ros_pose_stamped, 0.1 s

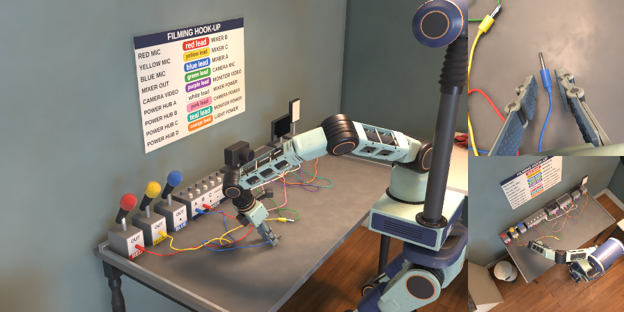R 387 306 25, -15 -48 -87, -96 29 0, 32. Base. Camera -370 1453 899, 57 -73 -39, -79 -61 -3
pose: {position: {x: 0.3865, y: 0.3062, z: 0.0247}, orientation: {x: 0.576, y: -0.776, z: 0.154, w: 0.208}}
gripper: {position: 0.0316}
base: {forward: 0.0000, left: 0.0000, turn_left: 0.000}

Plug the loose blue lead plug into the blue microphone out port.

pose: {position: {x: 0.3865, y: 0.3062, z: 0.0237}, orientation: {x: 0.576, y: -0.775, z: 0.153, w: 0.209}}
gripper: {position: 0.0216}
base: {forward: 0.0002, left: 0.0001, turn_left: -0.001}
